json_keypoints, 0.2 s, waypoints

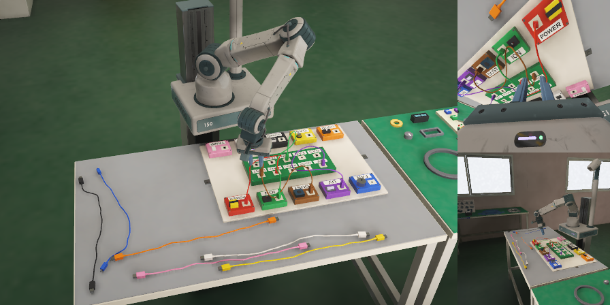R 470 2 154, -20 20 -96, -61 -79 -3, 25. Base. Camera 1670 -578 1241, -73 29 -62, 37 93 0
{"arm": {"points": [494.1, -22.1, 269.1, 483.5, 19.3, 154.7, 455.9, -16.1, 153.3]}, "base": [0.0, 0.0, 0.000]}

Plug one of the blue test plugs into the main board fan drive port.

{"arm": {"points": [497.7, -112.1, 276.0, 508.0, -88.3, 156.7, 480.6, -123.9, 155.7]}, "base": [-0.1, 0.0, 0.000]}
